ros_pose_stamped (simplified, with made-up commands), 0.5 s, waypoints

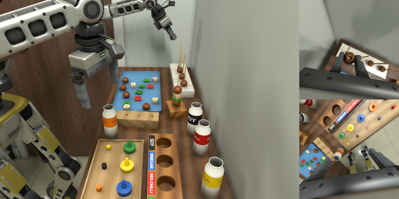R 497 -100 261, 1 9 -100, -24 -97 -9, 110. L 571 592 211, 51 26 -82, 46 -89 0, 31. Base. Camera 743 -558 551, -21 82 -53, 97 25 0
right_pose: {position: {x: 0.4971, y: -0.0998, z: 0.2608}, orientation: {x: -0.991, y: 0.122, z: -0.001, w: 0.046}}
right_gripper: {position: 0.1100}
left_pose: {position: {x: 0.5714, y: 0.5923, z: 0.2114}, orientation: {x: -0.927, y: -0.228, z: -0.290, w: 0.071}}
left_gripper: {position: 0.0309}
base: {forward: 0.0000, left: 0.0000, turn_left: 0.000}

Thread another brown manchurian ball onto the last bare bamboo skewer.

right_pose: {position: {x: 0.4971, y: -0.0997, z: 0.2608}, orientation: {x: -0.991, y: 0.122, z: 0.000, w: 0.046}}
left_pose: {position: {x: 0.6030, y: 0.6084, z: 0.2067}, orientation: {x: -0.926, y: -0.229, z: -0.290, w: 0.071}}
left_gripper: {position: 0.0274}
